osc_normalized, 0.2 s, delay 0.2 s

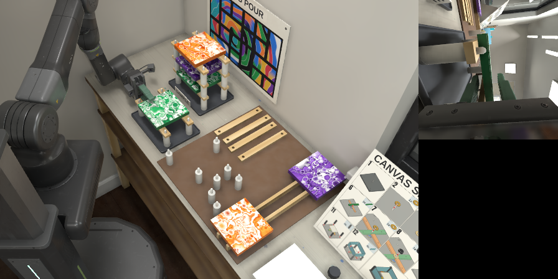R 374 -261 880, -81 -58 -1, -1 0 100, 35. Base. Camera -627 -461 1919, 63 0 -78, 0 -100 0

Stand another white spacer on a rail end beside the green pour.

[0.031, 0.022, 0.009, 0.085, -0.124, 0.000, 0.36, 0.000, 0.000, 0.000]
